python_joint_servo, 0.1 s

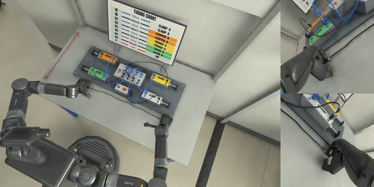R joints 92 79 -103 98 67 -40 24, 505 -459 817, 1 -9 -100, 100 9 0, 12, tips 17 27 106, 17 67 108, 6 43 74, -10 40 66, -21 39 59. L joints 76 40 -84 113 35 -85 76, 503 142 816, 0 9 -100, -100 -6 -1, 13, tips 17 -27 106, 17 -66 107, 6 -43 74, -10 -40 66, -21 -39 60. Torso joints 233. Base. Camera 184 -426 2094, 33 15 -93, 42 -91 0
right.servo_j([1.605, 1.380, -1.796, 1.707, 1.171, -0.695, 0.412])
right.gripper.move(0.012)
right.move_thumb(0.017, 0.027, 0.106)
right.move_index(0.017, 0.067, 0.108)
right.move_middle(0.006, 0.043, 0.074)
right.move_ring(-0.010, 0.040, 0.066)
right.move_little(-0.021, 0.039, 0.059)
left.servo_j([1.318, 0.695, -1.470, 1.972, 0.619, -1.479, 1.333])
left.gripper.move(0.013)
left.move_thumb(0.017, -0.027, 0.106)
left.move_index(0.017, -0.066, 0.107)
left.move_middle(0.006, -0.043, 0.074)
left.move_ring(-0.010, -0.040, 0.066)
left.move_little(-0.021, -0.039, 0.060)
torso.move(0.233)
base.move(0.000, 0.000, 0.000)

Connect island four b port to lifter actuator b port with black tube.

right.servo_j([1.597, 1.389, -1.798, 1.685, 1.264, -0.656, 0.262])
right.gripper.move(0.013)
right.move_thumb(0.017, 0.028, 0.106)
left.servo_j([1.317, 0.693, -1.472, 1.969, 0.619, -1.478, 1.332])
left.gripper.move(0.012)
left.move_thumb(0.017, -0.028, 0.106)
left.move_index(0.017, -0.067, 0.108)
left.move_middle(0.006, -0.044, 0.074)
left.move_ring(-0.010, -0.040, 0.065)
